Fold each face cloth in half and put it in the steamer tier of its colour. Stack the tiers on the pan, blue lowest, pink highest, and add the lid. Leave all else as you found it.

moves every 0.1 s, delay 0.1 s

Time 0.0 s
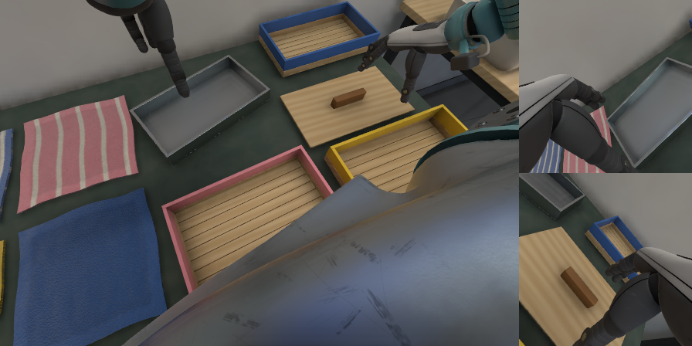C564 R568587347500600500444500583096t515488623i521606624m504606625e604484287 L465555321500600500556500417096t515512623i521394624m504394625e416509263 E465565

hold
E509499
E532495
E564489
E598484
E624480
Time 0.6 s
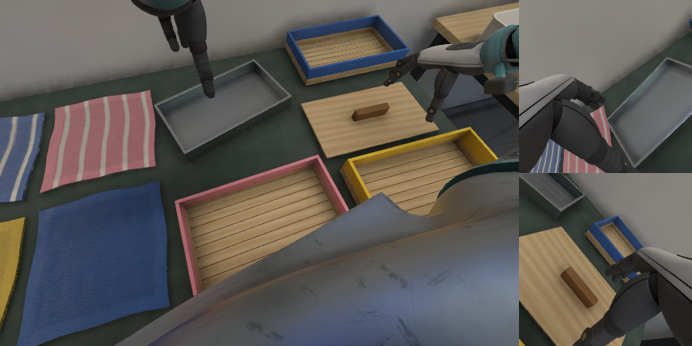C562 R591588328500600500464500593096t515488623i521606624m504606625e612485262 L485555326500600500536500407096t515512623i521394624m504394625e424510280 E478563

E638477
E639477
E626479
E600484
E565489
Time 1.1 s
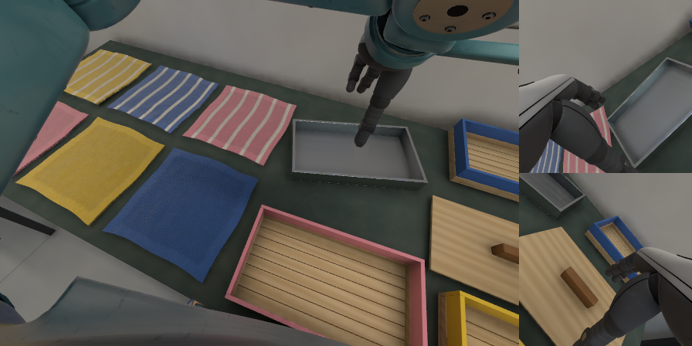C555 R629589245500600500533500594096t515488623i521606624m504606625e602487180 L546557311500600500467500405096t515512623i521394624m504394625e470511316 E518556

hold
hold
hold
hold
hold
hold
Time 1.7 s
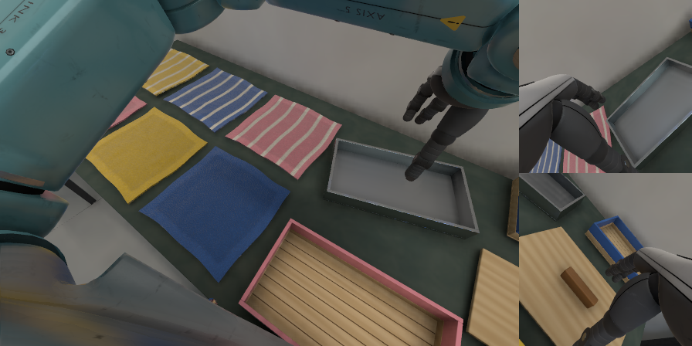C554 R629590229500600500544500590096t515488623i521606624m504606625e595487168 L555557305500600500457500410096t515512623i521394624m504394625e480512318 E525555

hold
E510497
E534489
E567478
E600467
E625459
E639455
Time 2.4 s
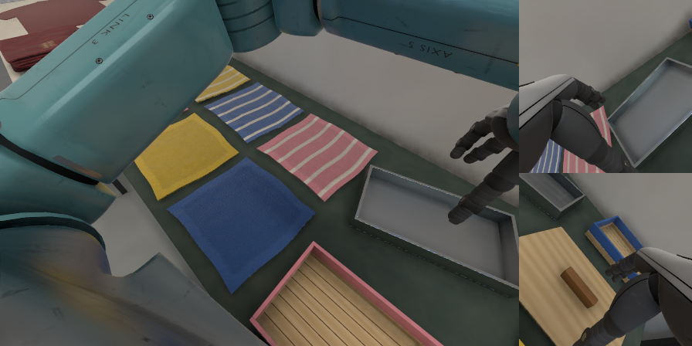C548 R622591189500600500568500573096t515488623i521606624m504606625e571489141 L573559283500600500432500427096t515512623i521394624m504394625e506513318 E542549

E639455
E627459
E602466
E568477
hold
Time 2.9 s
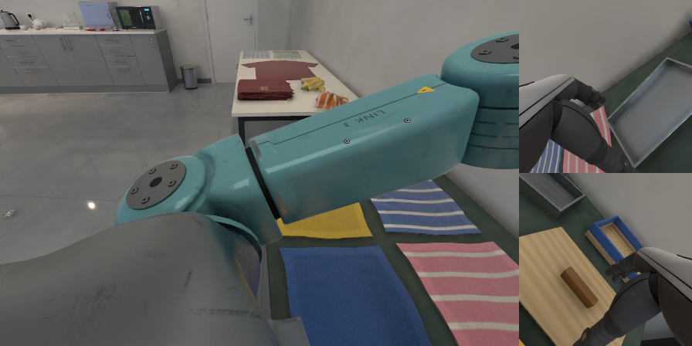C536 R567596119500600500599500514096t515488623i521606624m504606625e498493113 L589563222500600500401500486096t515512623i521394624m504394625e558518292 E581537

hold
hold
hold
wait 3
E495500
E482500
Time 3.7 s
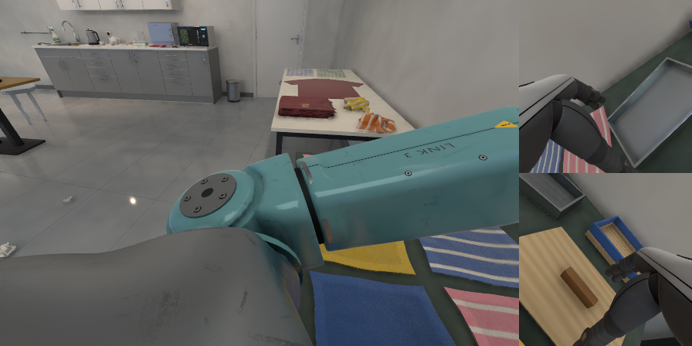C534 R558596113500600500600500506096t515488623i521606624m504606625e488494113 L588564215500600500400500494096t515512623i521394624m504394625e563518287 E586535

E462500
E439500
E416500
E394500
E374500
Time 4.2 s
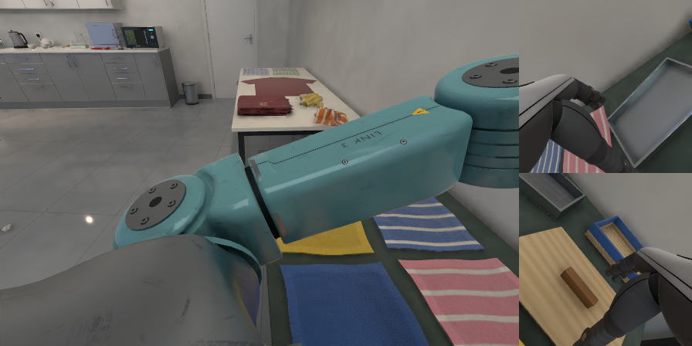C534 R588596135500600500594500533096t515488623i521606624m504606625e521494115 L588564241500600500406500466096t515512623i521394624m504394625e544518303 E570535

E357500
E343500
E331500
E323500
E318500
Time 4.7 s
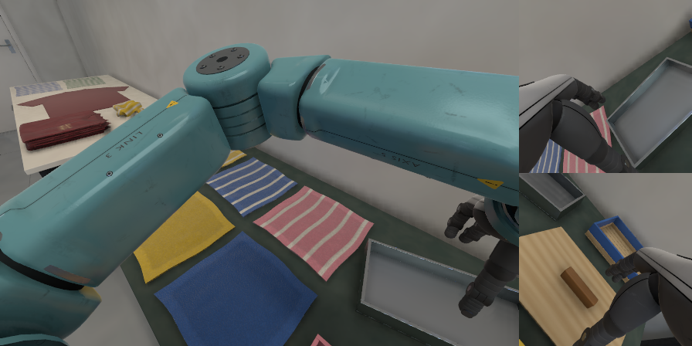C534 R629596231500600500540500592096t515488623i521606624m504606625e598494168 L552564303500600500460500408096t515512623i521394624m504394625e476518313 E523535

E317500
E320501
E326501
E336500
E348500
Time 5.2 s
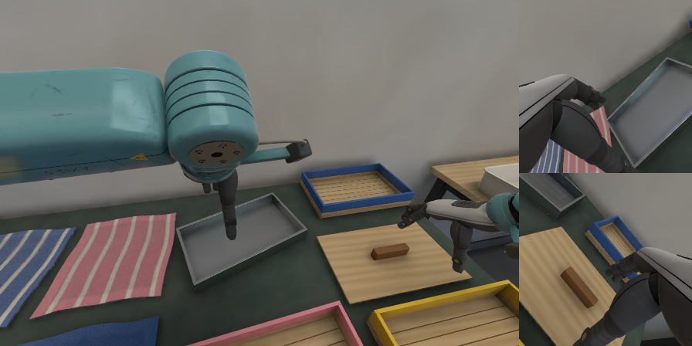C534 R570596339500600500446500584096t515488623i521606624m504606625e605493278 L467564315500600500554500416096t515512623i521394624m504394625e416518258 E466535

E364500
E383500
E404500
E427500
E451500
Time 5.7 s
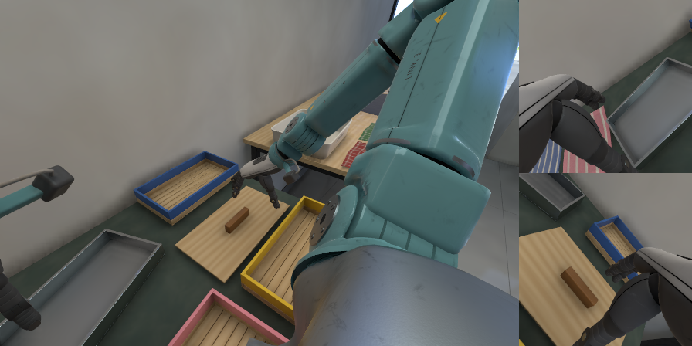C534 R485596360500600500405500531096t515488623i521606624m504606625e550494334 L420564276500600500595500469096t515512623i521394624m504394625e417518200 E427535

hold
hold
hold
hold
hold
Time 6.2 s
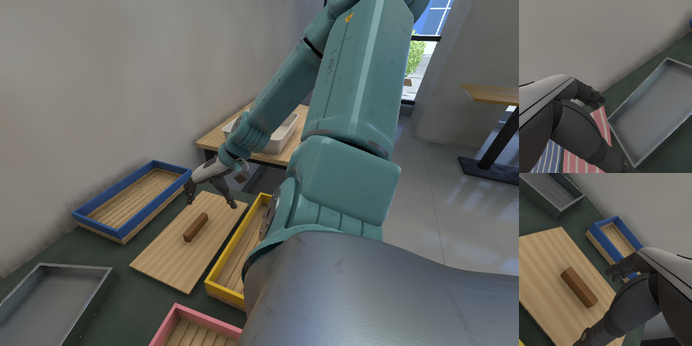C534 R469596357500600500402500519096t515488623i521606624m504606625e537494340 L415564266500600500598500481096t515512623i521394624m504394625e421518190 E420535

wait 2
R496496500t500504501i500496501m500496500 L495502492t500496501i500504501m500504500
R492491500t500510501i500490501m500490500 L489504483t500490501i500510501m500510500
R489487499t500511501i500488501m500488500 L483505475t500489501i500512501m500512500
R488485498t500512500i500488500m500488500 L481506472t500488500i500512500m500512500
R486483499t500512500i500489500m500488500 L479507469t500488500i500511500m500512500
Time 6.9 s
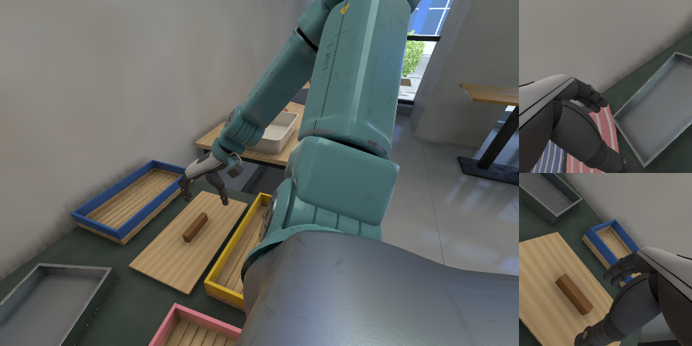C534 R465591357500600500402500519079t515499624i521593626m504594625e533490338 L409566257500600500598500481079t515501624i521407626m504406625e419520180 E420535

R485482499t500512500i500489500m500488500 L477507467t500488500i500511500m500512500
R484482499t500506500i500490500m500488500 L476508465t500494500i500510500m500512500
R484481499t500509500i500496500m500498500 L476508464t500491500i500504500m500502500
R484481499t500501500m500499500e491491491 L477508465t500499500m500501500
R485482499t500504500i500498500m500498500e498496495 L477507466t500496500i500502500m500502500
